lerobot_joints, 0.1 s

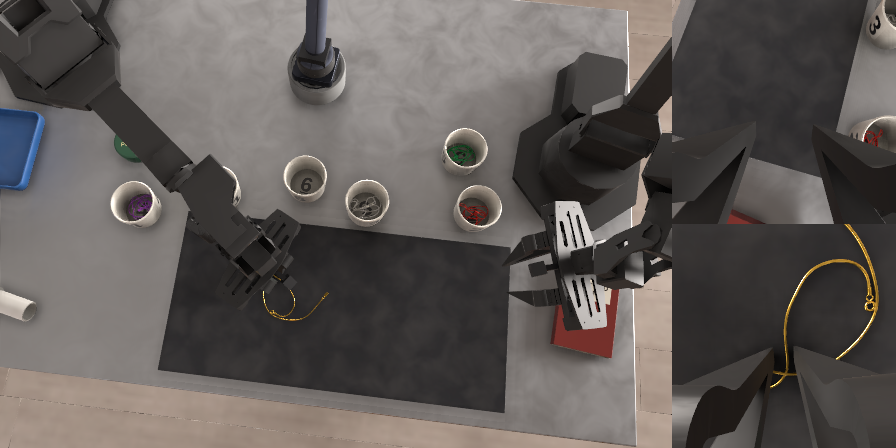R joints 58 47 57 1 70 169, 358 20 12, 5 10 -99, 94 -35 1, 12. L joints 8 -25 132 26 63 108, 301 356 149, 14 -41 -90, -94 -34 1, 34. Camera 451 153 831, -23 -7 -97, -24 97 -1
{"right_j1.pos": 58.5, "right_j2.pos": 47.0, "right_j3.pos": 56.8, "right_j4.pos": 0.8, "right_j5.pos": 69.8, "right_j6.pos": 168.7, "right_grip.pos": 19, "left_j1.pos": 8.3, "left_j2.pos": -24.6, "left_j3.pos": 132.3, "left_j4.pos": 25.6, "left_j5.pos": 62.5, "left_j6.pos": 108.4, "left_grip.pos": 52}

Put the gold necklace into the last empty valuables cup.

{"right_j1.pos": 58.9, "right_j2.pos": 47.1, "right_j3.pos": 56.8, "right_j4.pos": 1.0, "right_j5.pos": 69.8, "right_j6.pos": 168.7, "right_grip.pos": 0, "left_j1.pos": 8.3, "left_j2.pos": -24.6, "left_j3.pos": 132.3, "left_j4.pos": 25.7, "left_j5.pos": 62.5, "left_j6.pos": 108.4, "left_grip.pos": 52}
